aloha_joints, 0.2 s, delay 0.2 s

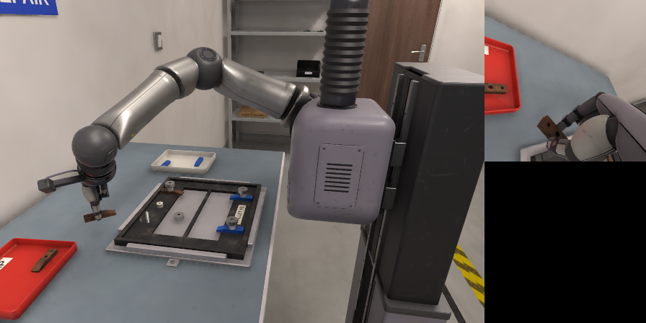R joints 116 -2 60 81 92 88 -55, 520 59 88, -1 0 -100, 65 -76 -1, 5, tips 13 27 104, 13 51 105, 5 37 53, -8 36 47. Torso joints 707. Base. Camera 124 589 458, 15 -91 -40, -99 -16 0
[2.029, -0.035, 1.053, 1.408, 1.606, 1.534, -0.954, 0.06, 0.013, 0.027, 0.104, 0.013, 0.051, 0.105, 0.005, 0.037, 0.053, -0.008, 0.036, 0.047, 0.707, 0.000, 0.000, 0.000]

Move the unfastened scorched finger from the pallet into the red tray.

[1.869, -0.171, 1.077, 1.096, 1.422, 1.141, -1.621, 0.00, 0.014, 0.036, 0.102, 0.015, 0.042, 0.103, 0.005, 0.038, 0.053, -0.008, 0.035, 0.048, 0.707, 0.000, 0.000, 0.000]
